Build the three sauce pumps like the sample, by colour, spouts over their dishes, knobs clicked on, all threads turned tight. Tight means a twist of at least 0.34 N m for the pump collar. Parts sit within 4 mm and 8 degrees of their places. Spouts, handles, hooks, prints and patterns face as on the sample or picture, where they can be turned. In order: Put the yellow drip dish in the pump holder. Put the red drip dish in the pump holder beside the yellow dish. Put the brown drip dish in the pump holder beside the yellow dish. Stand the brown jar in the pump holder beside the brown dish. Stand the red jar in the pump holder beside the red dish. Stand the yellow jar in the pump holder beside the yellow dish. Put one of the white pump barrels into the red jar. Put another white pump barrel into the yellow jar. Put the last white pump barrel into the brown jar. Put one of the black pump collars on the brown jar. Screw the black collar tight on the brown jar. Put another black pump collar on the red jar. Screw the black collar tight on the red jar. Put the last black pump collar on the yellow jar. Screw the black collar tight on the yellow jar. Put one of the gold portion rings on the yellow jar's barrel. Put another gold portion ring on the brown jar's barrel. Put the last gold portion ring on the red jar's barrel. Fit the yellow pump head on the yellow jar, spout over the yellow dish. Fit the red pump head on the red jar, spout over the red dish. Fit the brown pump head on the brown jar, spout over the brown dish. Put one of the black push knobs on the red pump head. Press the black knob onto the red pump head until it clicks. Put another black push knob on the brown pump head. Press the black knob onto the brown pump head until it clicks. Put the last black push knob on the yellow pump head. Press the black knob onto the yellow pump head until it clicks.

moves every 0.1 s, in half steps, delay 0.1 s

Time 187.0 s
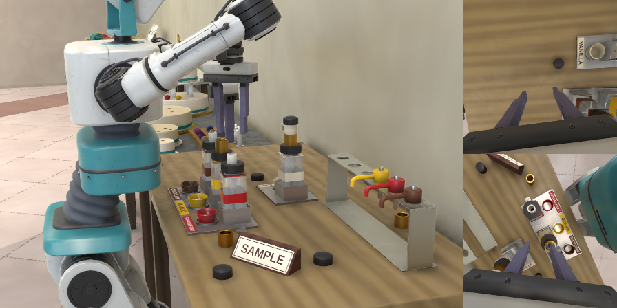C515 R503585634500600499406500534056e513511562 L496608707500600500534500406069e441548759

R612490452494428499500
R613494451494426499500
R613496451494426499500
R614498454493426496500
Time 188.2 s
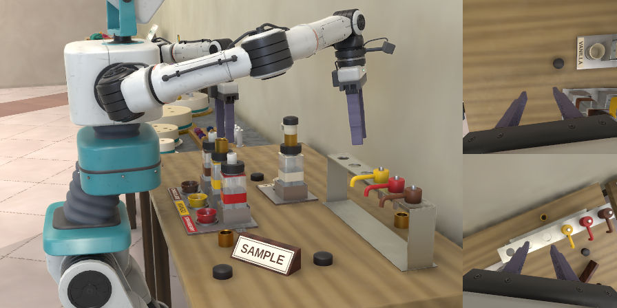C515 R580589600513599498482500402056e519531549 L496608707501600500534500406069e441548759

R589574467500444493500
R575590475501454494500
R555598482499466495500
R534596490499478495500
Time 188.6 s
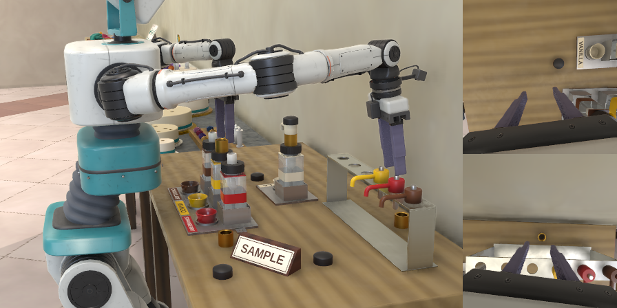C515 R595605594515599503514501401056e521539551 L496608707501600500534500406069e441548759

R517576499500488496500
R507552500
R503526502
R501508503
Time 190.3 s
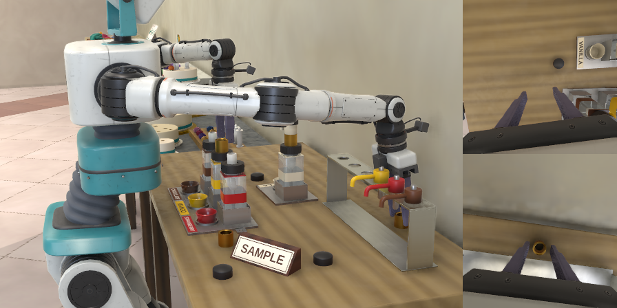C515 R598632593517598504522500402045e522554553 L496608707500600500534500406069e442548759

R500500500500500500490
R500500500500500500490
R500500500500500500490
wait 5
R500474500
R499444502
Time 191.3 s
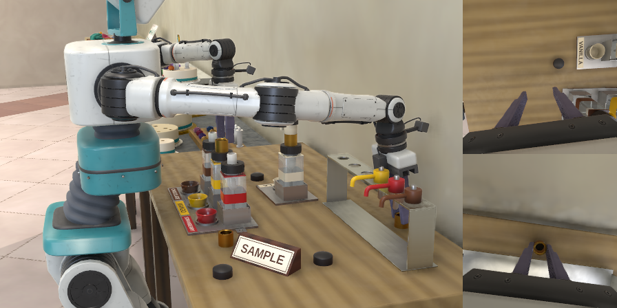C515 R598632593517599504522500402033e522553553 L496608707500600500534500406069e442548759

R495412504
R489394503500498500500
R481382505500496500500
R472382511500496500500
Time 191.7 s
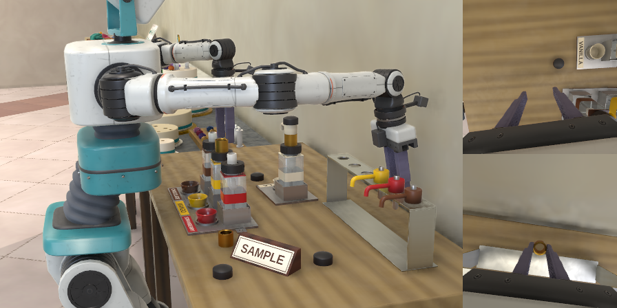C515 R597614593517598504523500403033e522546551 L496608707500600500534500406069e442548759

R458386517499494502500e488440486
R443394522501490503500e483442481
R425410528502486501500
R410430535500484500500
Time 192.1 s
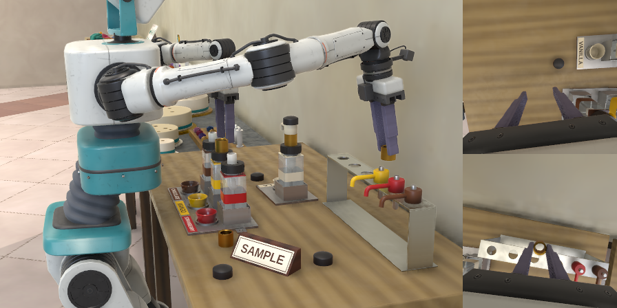C515 R588589597517598505528500404033e519533546 L496608708500600500534500406069e442548759

R398456539499482502500
R387478545501480503500
R385494548501478503500
R385500553501478503500
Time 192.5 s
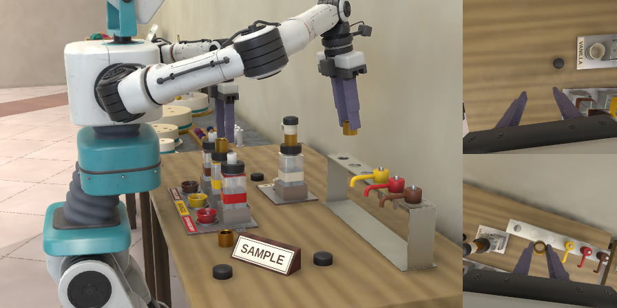C515 R566578606517598507541499409033e515527539 L496608707500600500534500406069e442549759

R386502558501478503500
R389502562501480503500e503486518
R392502568501480503500e506478534
R395502575501478503500e509478547
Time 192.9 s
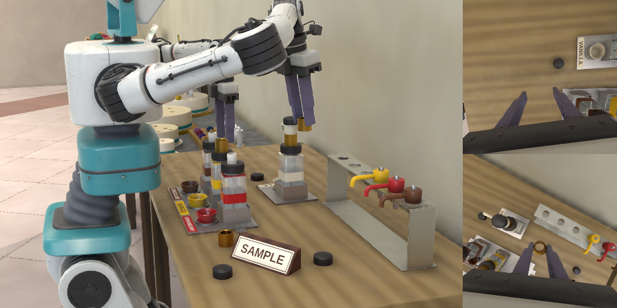C515 R541578618515598509555499416033e514525539 L496608707500600500534500406069e442548759

R400502578501478503500
R403502582502478501500
R407502587502478501500
R410502589502478501500
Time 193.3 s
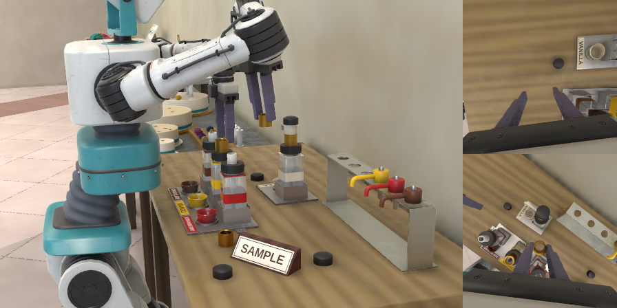C515 R519578635513598512568499427033e517520553 L496608707500600501534500406069e442548759

R412504590502480501500e494480596
R415506589502480501500e487482600
R420512583500480500500e485490596
R428518574502482501500e483500588
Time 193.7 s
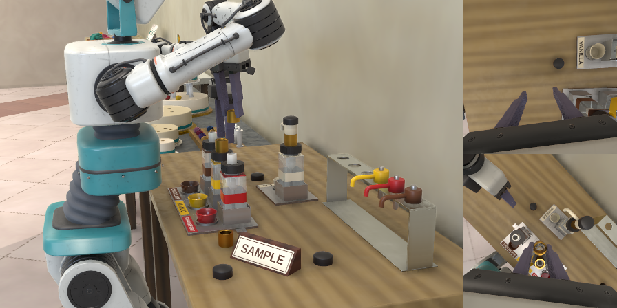C515 R499579655511598513579499438033e516516575 L496608707500600501534500406069e442548759

R449524554502488501500e488506560
R472526532502494501500
R488516512
hold
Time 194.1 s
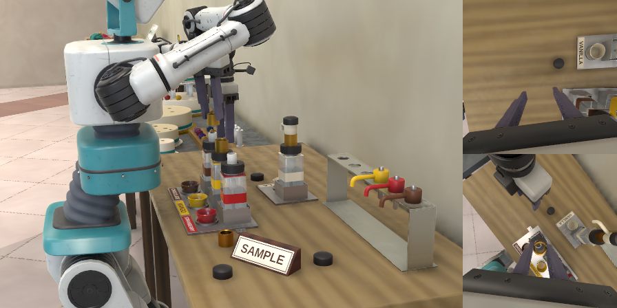C515 R488584667510599514584499446033e513517589 L496608708500600500534500406069e442548759

hold
hold
R500514500
R500530500500498500500
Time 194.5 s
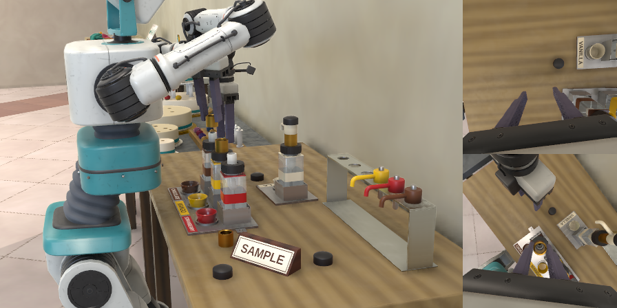C515 R487585667509598515584500446033e513518590 L496608707500600500534500406069e442548759

R501532498
R501530498
R500528500
R500526500
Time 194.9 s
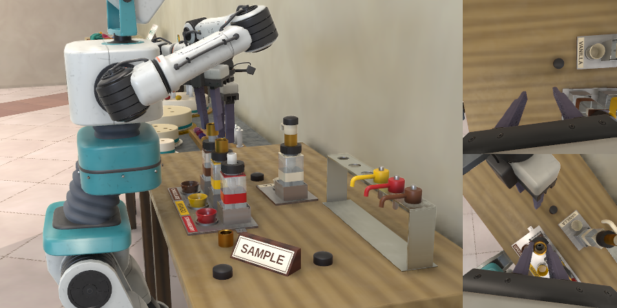C515 R487591667509598515585500447033e514520590 L496608707500600500534500406069e442548759

R500516500
hold
hold
R500502500500500500515
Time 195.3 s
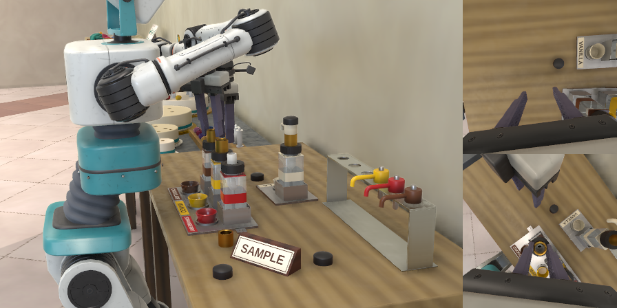C515 R487595667509598515585500447033e515522590 L496608707500600500534500406069e442548759

hold
hold
hold
hold
hold
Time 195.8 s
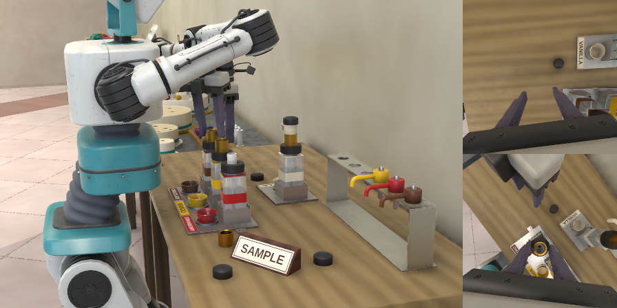C515 R487595667509598515585500447048e515522591 L496608707500600500534500406069e441548759

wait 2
R500476500
R500450496499504502508
R503440467495520504500
R508444432491536507500
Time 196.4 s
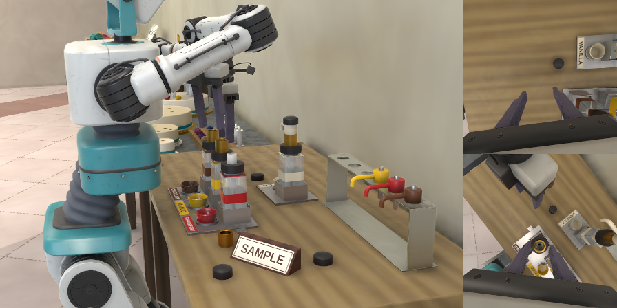C515 R487588666509599514583500444048e514520590 L496608708500600500534500406069e442548759

R509460403489552510500e500468430
R510478385487564513500e503476413
R510490378488568516500e505490401
R511496376489568519500e502500387
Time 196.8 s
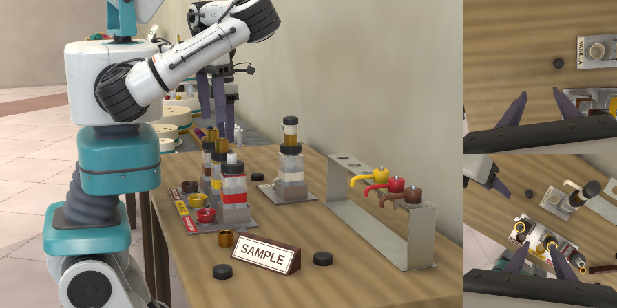C515 R490580641503600503547501412056e515513569 L496608708501600500534500406069e441548759

R512498374490568520500
R511500376493570519500
R508504377497570521500
R510510378499568521500e451544348
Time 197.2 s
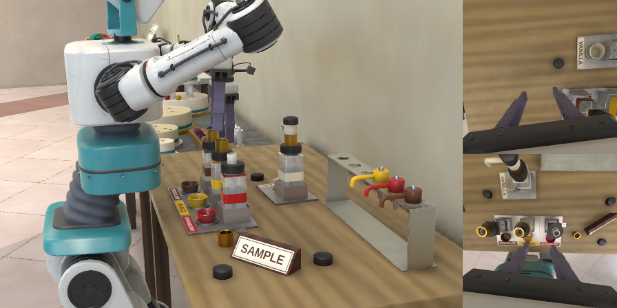C515 R491580617490600501503501400056e513516546 L496608707500600500534500406069e441548759

R510524381502566520500e430556351
R509536387503564518500
R509556394504558516500
R508574405505552515500
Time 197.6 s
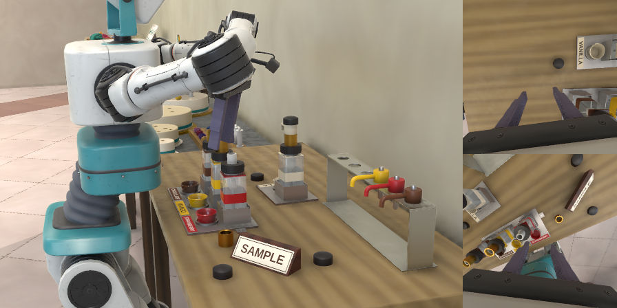C515 R494586591479597513454502411056e498529513 L496608707500600500534500406069e441548759

R506592422505544512500
R505604440502534508500
R505608461502522504500
R502602478502512501500
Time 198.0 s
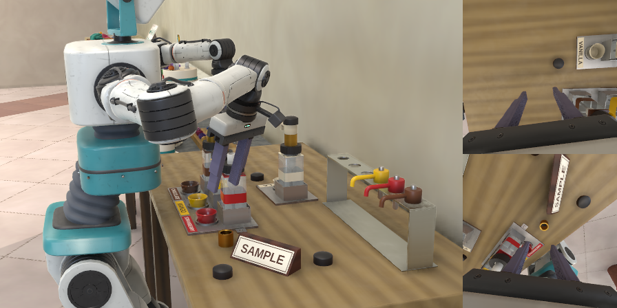C515 R495607576476594524430500429056e475547496 L496608707500600500534500406069e441548759

R500578488500506500500
R500552496498502499500
R501526498
hold
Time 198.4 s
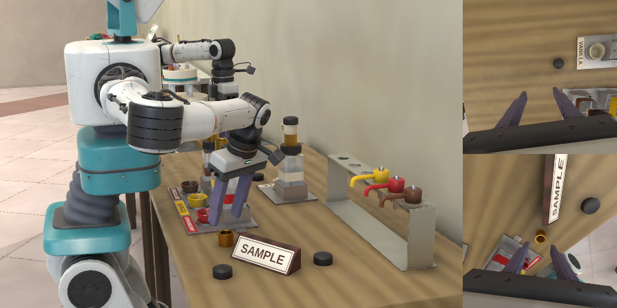C515 R495622574476594525427500432056e470550494 L496608707500600500534500406069e441548759

hold
hold
R502526501
R502550501
R500554500
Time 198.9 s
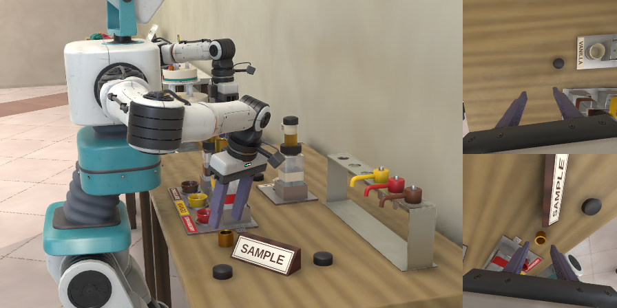C515 R495624574477594525427500432056e471550494 L496608707500600500534500406069e442548759

R498546499
R498526499
R500508500
hold
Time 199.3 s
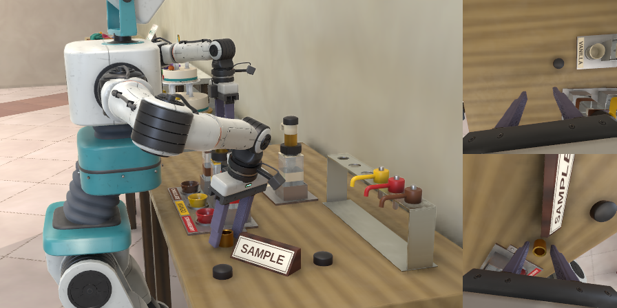C515 R495634574476594525427500432056e473551495 L496608707500600500534500406069e442548759

R501500498500500500460
R500500500500500500460
R500500500500500500460
R500500500500500500460
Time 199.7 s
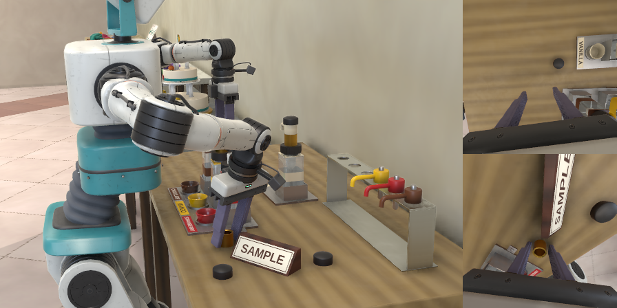C515 R495634574477594525427500432035e473551495 L496608707500600500534500406069e442548759

R500500500500500500490
R500500500500500500490
R500500500500500500490
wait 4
R502472501
R502442504
R501414514
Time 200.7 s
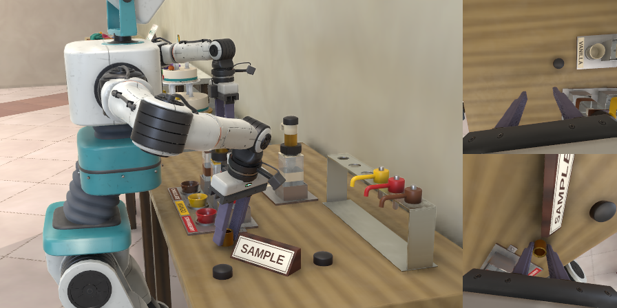C515 R495630574477594525427500432033e472551494 L496608707500600500534500406069e442548759

R502394524
R505388543e541470517 Le498500499
R505392561e565456532
R509404580e584444550
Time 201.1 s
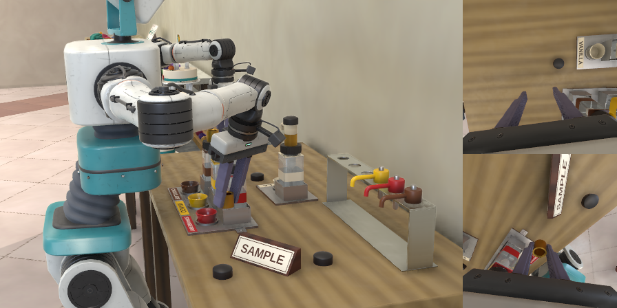C515 R496610579477594525427500432033e476547496 L496608707500600500534500406069e442548759

R510416592
R512426598
R510440592
R509468571
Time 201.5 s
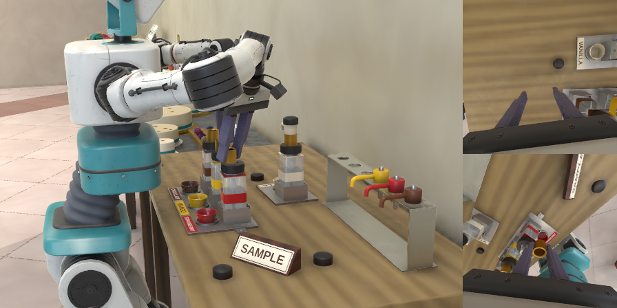C515 R498591598477594524427499432033e496534510 L496608707501600501534500406069e442549759

R506494545e525480536
R504504521
R501502505
hold
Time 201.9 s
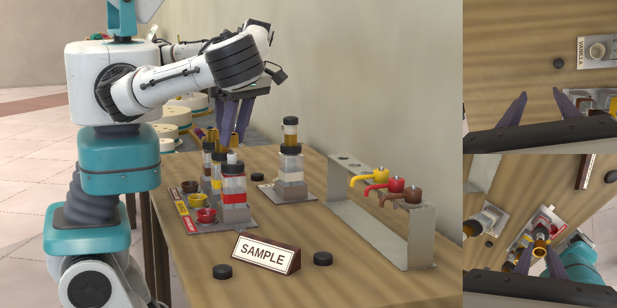C515 R500587609476594525427500432033e503529519 L496608707500600500534500406069e442549759

hold
R499514497
R499530497
R500532500500502500500
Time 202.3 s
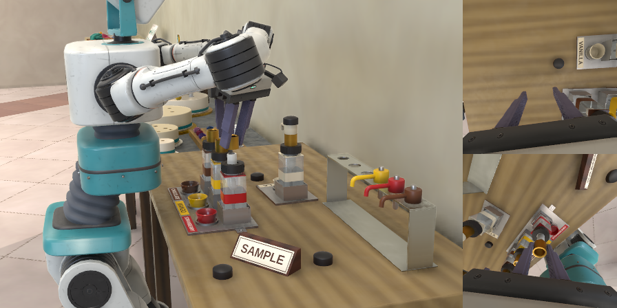C515 R500589609477594525427500432033e503530518 L496608707500600500534500406069e442549759

R500530500
R500528500
R501526498
R500516500
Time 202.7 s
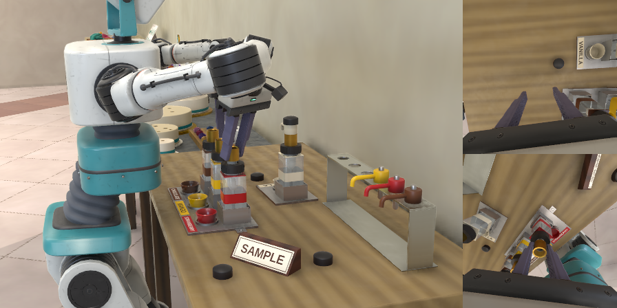C515 R500596609477594525426500432033e504533518 L496608707500600500534500406069e442549759

hold
hold
R500502500500500500515
hold
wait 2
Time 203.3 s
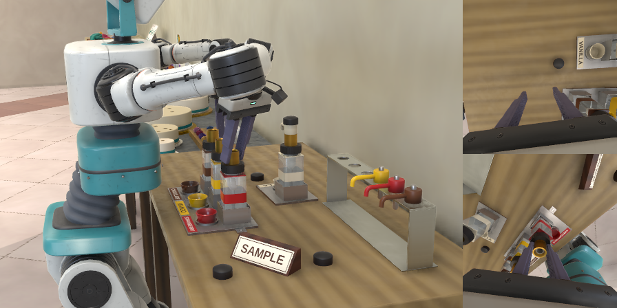C515 R500597609477594525426500433033e504533518 L496608707500600500534500406069e442549759

hold
hold
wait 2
R500476500
R504452498500498500507
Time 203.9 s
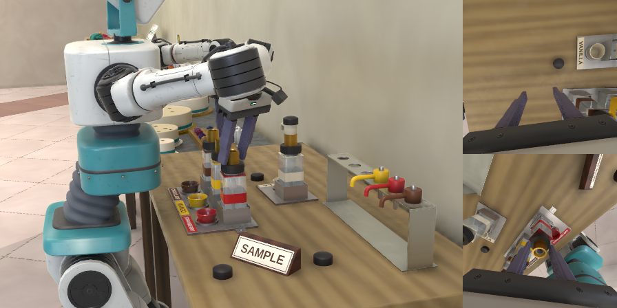C515 R500597609477594525426500433048e504534518 L496608707500600500534500406069e442549759

R528442489498488496500e498474508
R557442478494478494500e501482505 Le500492500
R586460469492470493500e513486522
R603480464492462490500e520490528
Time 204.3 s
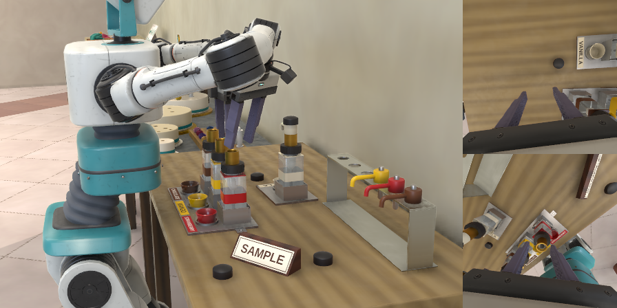C515 R506586607477595522432501426055e504530519 L496608707500600500534500406069e442548759

R610492460493460489500e522496529
R611498459494460487500e520502528
R613500458493460484500e519500530
R613502458493460484500e520500533
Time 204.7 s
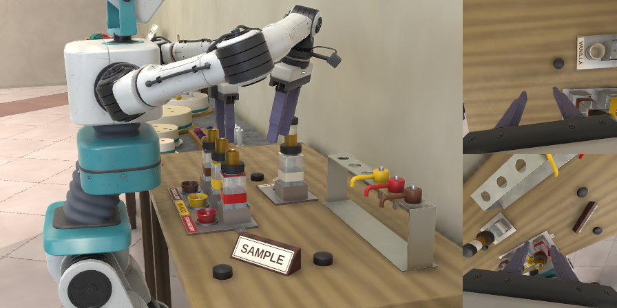C515 R530582598479597511457501410055e508529525 L496608707500600500534500406069e441548759

R613504458495458485500e518500532
R613508458496458484500
R613510458498460485500
R613512458498460485500
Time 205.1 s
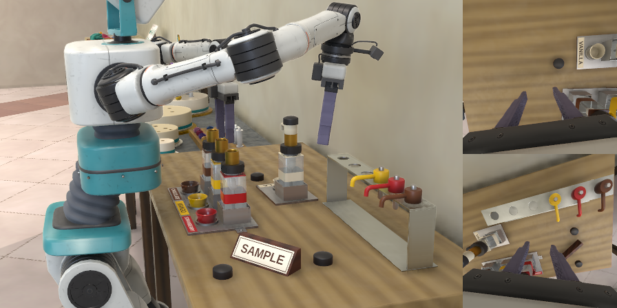C515 R554583589488599502487501401055e512529533 L496608707500600500534500406069e441548759

R606518463499462483500
R591522468499468486500
R565526476500478488500
R539526486500486493500
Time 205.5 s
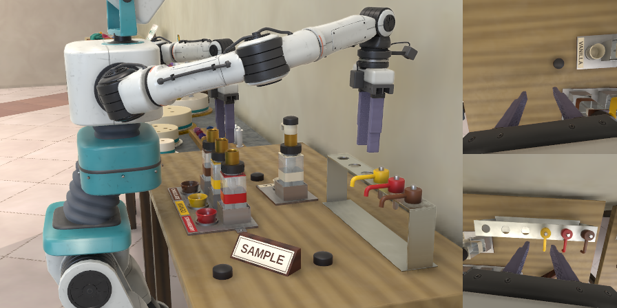C515 R576586580496600500515501401055e517531540 L496608707501600500534500406069e441548759

R518518492
hold
R502502501499500497500
hold
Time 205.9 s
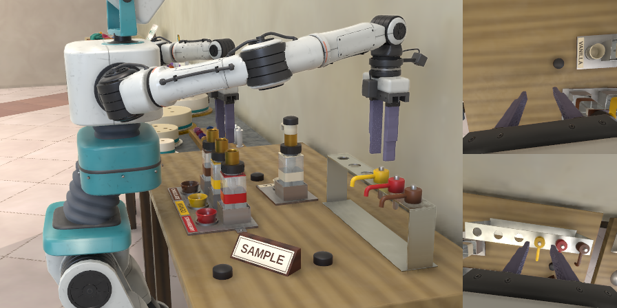C515 R582590578499600500522500402055e517533542 L496608707500600500534500406069e441548759

hold
R500516500
R500532500
R500546500
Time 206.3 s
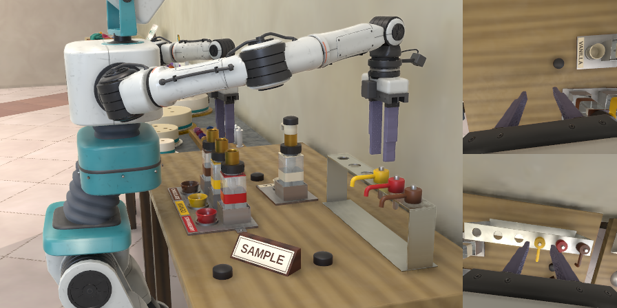C515 R582591578500600500522500402055e517534541 L496608707500600500534500406069e441548759

R500550500
R500542500
R500530500
R500516500
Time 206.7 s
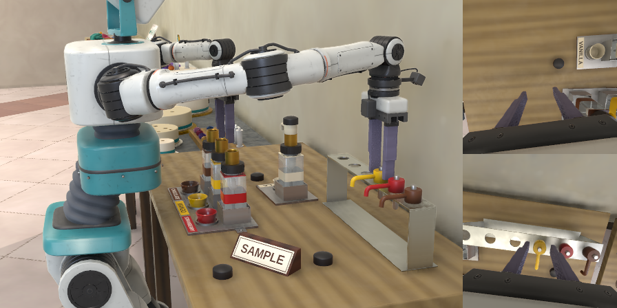C515 R582601578500600500522500402055e518538539 L496608707500600500534500406069e441548759

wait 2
R500498500500500500460
R500498500500500500460
R500500500500500500460
hold
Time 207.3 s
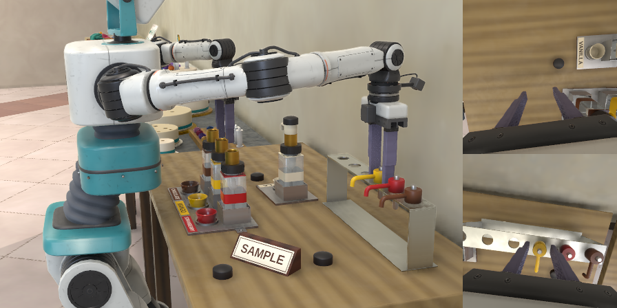C515 R582603578500600500522500402055e518539539 L496608707500600500534500406069e441548759

hold
R500500500500500500462
hold
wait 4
R500474500
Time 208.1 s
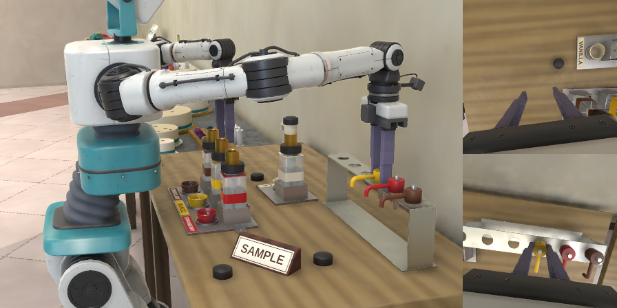C515 R582603578500600500522500402032e518539539 L496608707500600500534500406069e441548759

R496446502
R479424516e491462499
R458418528e486458492
R428430550e482466483
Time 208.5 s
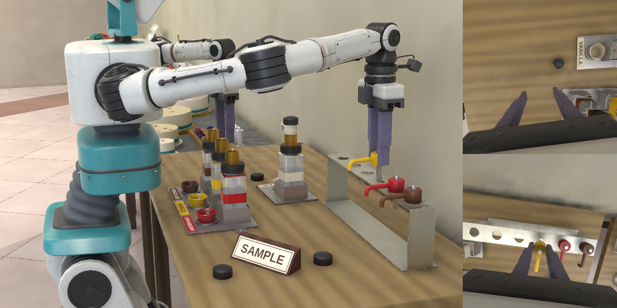C515 R577588581501600500522500402033e516532539 L496608707500600500534500406069e441548759

R408454561e483474481
R400470566e486480485
R396474569e491482495
R395478570e495480504
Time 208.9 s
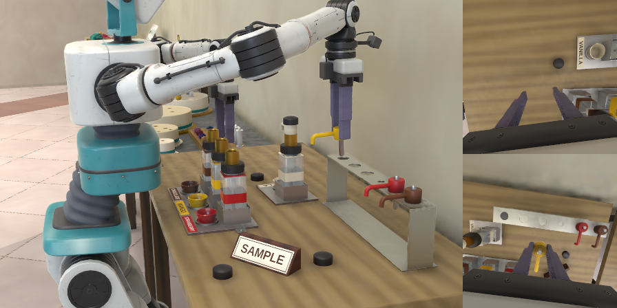C515 R559580594501600500522499402032e514528536 L496608707500600500534500406069e441548759

R394482572e497478512
R394484572
R394486572
R394486572
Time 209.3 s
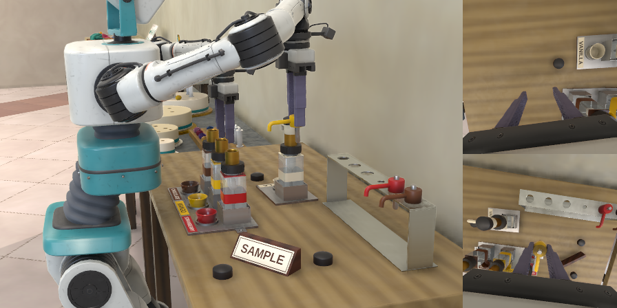C515 R536576610501600499522499402032e513523538 L496608707500600500534500406069e441548759

R393486571502498501500
R393490571e501466554
R395492570e498464562
R399498568e497468568
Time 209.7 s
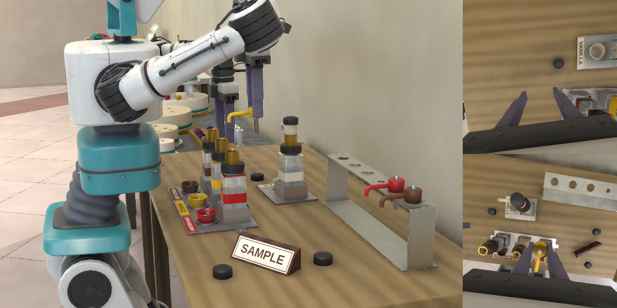C515 R512574625501600500522499403032e514516549 L496608707500600500534500406069e442548759

R407504563e497476568
R433512546e497486552
R459518529e499496532
R482514515
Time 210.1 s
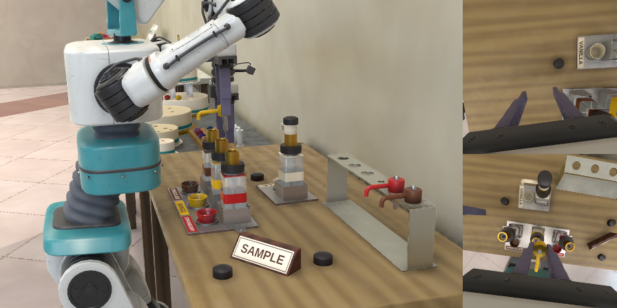C515 R495575637501600499522499403032e513510563 L496608708500600500534500406069e442548759

hold
hold
hold
R500518500
R500536500501500503500
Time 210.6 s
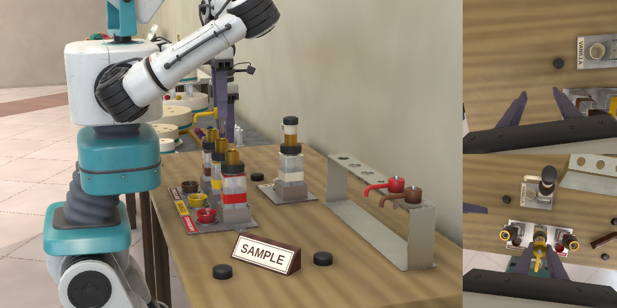C515 R494576638501600500522500403032e513510565 L496608707500600500534500406069e441548759

R500538500
R502534501500500500500
R500536500
R500542500
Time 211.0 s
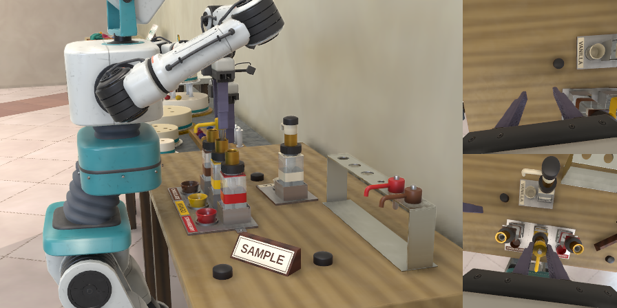C515 R494584638499600500522500403032e515514566 L496608707500600500534500406069e441548759

R500546500e507514504
R502540501e505510503
R502526501
hold
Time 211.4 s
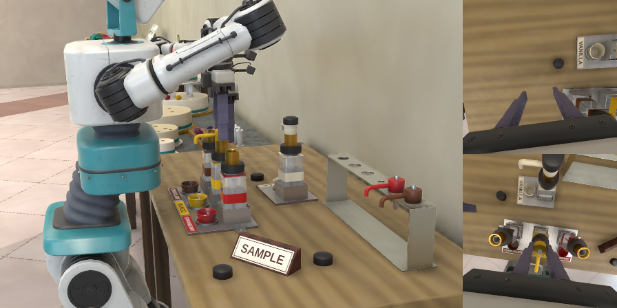C515 R494591638499600500522500403033e516516566 L496608707501600500534500406069e441548759

hold
hold
R500514500
R500508500500500500514
R500506500
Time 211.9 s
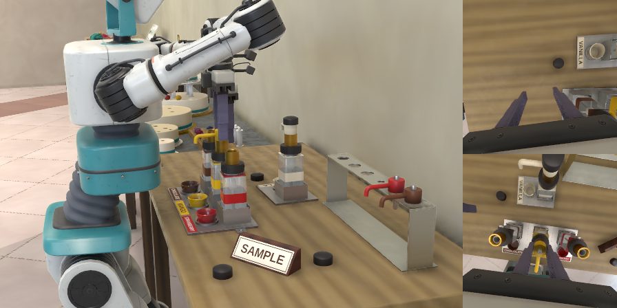C515 R494591638499600500522500403032e516516566 L496608707501600500534500406069e441548759

hold
hold
hold
hold
hold
